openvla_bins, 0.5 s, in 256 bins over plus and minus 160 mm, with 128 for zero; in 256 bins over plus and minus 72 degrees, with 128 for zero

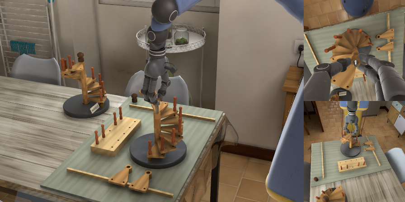R 20 -10 1584, 0 88 48, -63 37 -68, 15, tips 0 -19 176, 15 19 177, -15 18 177. Base. Camera 1735, -3 -89 -46

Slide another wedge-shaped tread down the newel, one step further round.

129 152 140 128 128 128 0 128 128 128 128 128 128 128 128 128 128 128 128
